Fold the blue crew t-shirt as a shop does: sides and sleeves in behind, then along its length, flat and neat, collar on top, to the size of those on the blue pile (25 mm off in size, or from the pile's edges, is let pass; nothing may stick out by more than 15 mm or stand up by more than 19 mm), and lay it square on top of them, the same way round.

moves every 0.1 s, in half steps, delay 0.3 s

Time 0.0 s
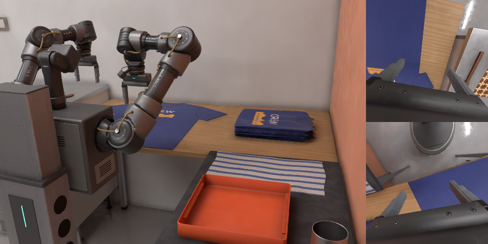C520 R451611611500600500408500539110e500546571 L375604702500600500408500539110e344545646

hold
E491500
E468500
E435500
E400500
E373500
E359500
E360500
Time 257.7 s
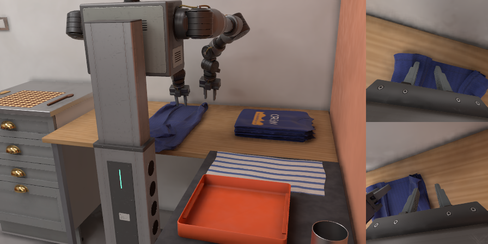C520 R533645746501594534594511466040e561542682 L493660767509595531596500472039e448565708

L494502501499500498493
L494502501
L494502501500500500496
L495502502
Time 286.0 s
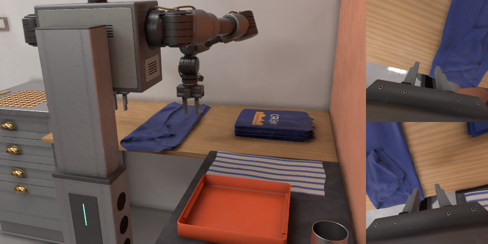C520 R505629629501600504594501466039e557536612 L423629656501600503596500472039e372535676

R494502492 L500502489
R489510490 L502510484
R482520484499500503500 L505520476497500499500
R477524477 L506524469
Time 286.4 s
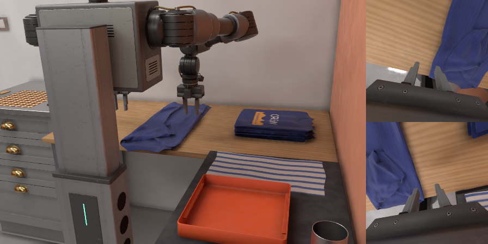C520 R505629629501600504594501466039e557536612 L423630656501600503596500472039e372535676

R474528470499500503500 L506528460498500496500
R471532469499500503500 L507532456498500496500
R469536470499500503500 L507536456
R467540471499498503500 L507538457497498499500
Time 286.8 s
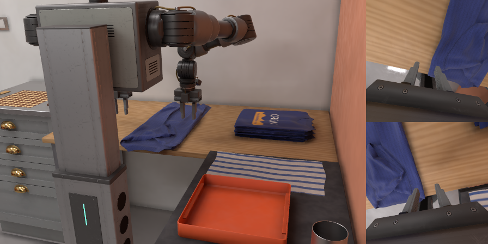C520 R501634626500600503594502466039e556539613 L424634651501600502596499472039e374539676

R470542472499498503500 L506542458497498497500
R472544471499500503500 L506544458
R472544471499500503500 L506544460499500498500
R475542472499500503500 L505540463499500498500
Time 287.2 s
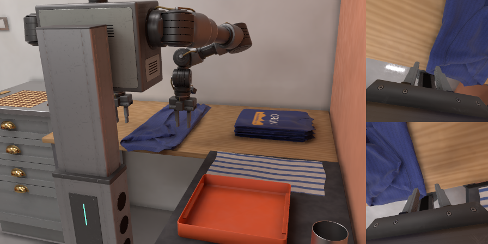C520 R494642619498600502594503467039e552547615 L425641641503600500596497473039e378547674

R480532478 L504534470
R485522487501500502500 L504524479499500498500
R492512492 L502512490
hold
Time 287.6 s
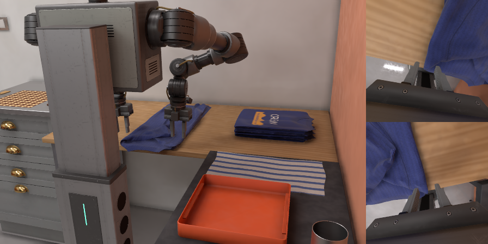C520 R489651613496600502594504467039e548557615 L426650633504600499596496473039e382557672

hold
hold
hold
hold
R500500500
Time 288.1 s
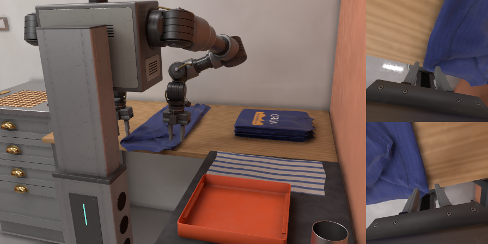C520 R488653612495600502594505467039e547560614 L427653631505600499596495473039e382560671

R500502500
hold
R500500500
hold
R500502500 L499502503
R498514501 L496516506
R499528503 L494530507498500501500
R499532503 L495534504
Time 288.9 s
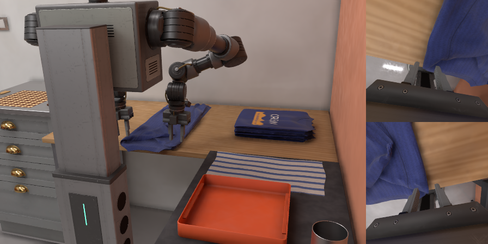C520 R488653612495600502594505467039e547560614 L427653632505600499596495473039e382560671

R500528500e499516494 L498530501e493516494
R499524498e500512496 L499522498e498512496
R500518500 L499516498e497510497
R500510500 L500510500e497506499
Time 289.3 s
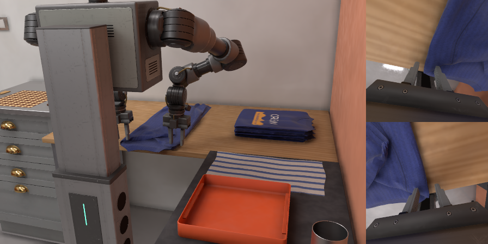C520 R487658613495600502594505467039e547564613 L426658633505600498596495473039e380563670

R498504501500500500496 L500506500499500498496
R498502501 L502504499
R495502502500500500491 L504504498500500500492
R495502502 L505502498
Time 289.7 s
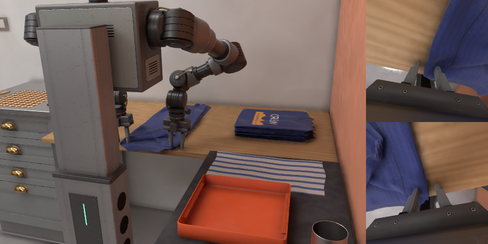C520 R487661613495600502594505467039e547566612 L426661633505600498596495473039e380565669

R495502502498500501495 L505502498501500502494
R495502502 L505502498
R495502502500500500495 L504502498500500500493
R495500502 L506502499
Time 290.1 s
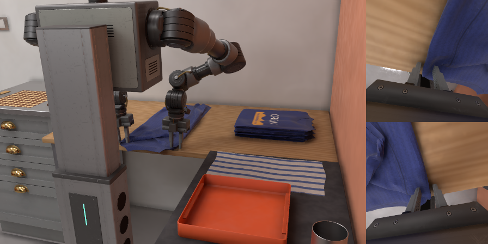C520 R486661613495600502594505467026e546566612 L427661632506600498596494473025e380565669

R494502501500500500492 L506502499499500503496
R493502503 L505502498
R495502502500500500493 L505502498500500500493
R495502502500500500494 L507502497
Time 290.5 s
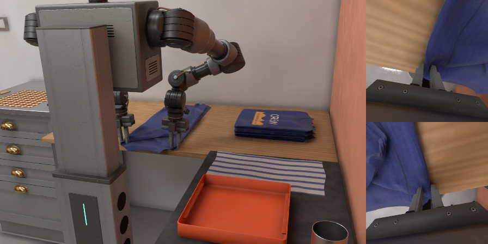C520 R485661613495600502594506467014e545566613 L428661632506600499596494473014e381566669

R492502501 L505502498
R494502501500500500495 L505502498
R496502500
hold
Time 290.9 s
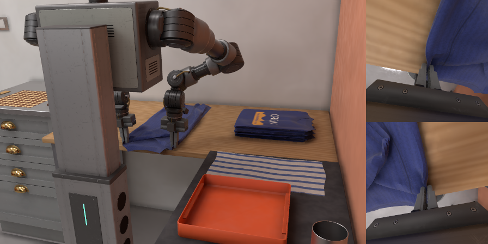C520 R484661614495600502594506467005e544566613 L429661632506600499596494473005e382566668

L502502499
hold
hold
hold
hold
